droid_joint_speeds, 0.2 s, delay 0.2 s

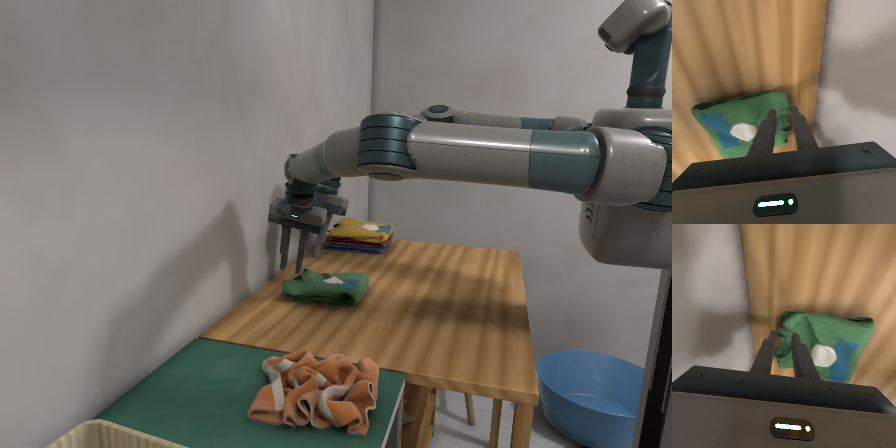R joints 97 20 -112 70 -77 57 -39, 785 -84 849, 20 22 -95, -98 9 -19, 28. L joints 96 16 -110 68 -79 58 -36, 785 44 850, 20 -21 -96, 98 9 19, 28. Torso joints 633. Base. Camera 333 1152 1254, 28 -93 -24, -96 -30 1

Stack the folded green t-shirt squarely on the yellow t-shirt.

[0.00, 0.00, 0.00, 0.00, 0.00, 0.00, 0.00, 0.78, 0.00, 0.00, 0.00, 0.00, 0.00, 0.00, 0.00, 0.78, 0.000, 0.000, 0.000, 0.00]
